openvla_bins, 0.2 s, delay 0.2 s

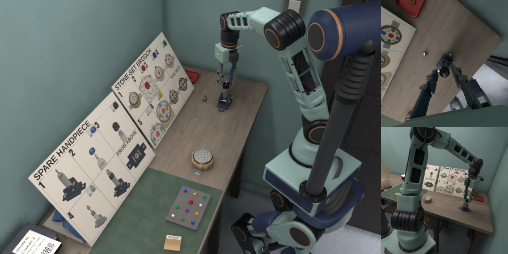R 151 -190 1575, 0 72 69, 89 -32 33, 42. Camera 1914, 0 -73 -69

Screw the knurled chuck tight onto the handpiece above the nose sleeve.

128 117 118 128 103 104 77
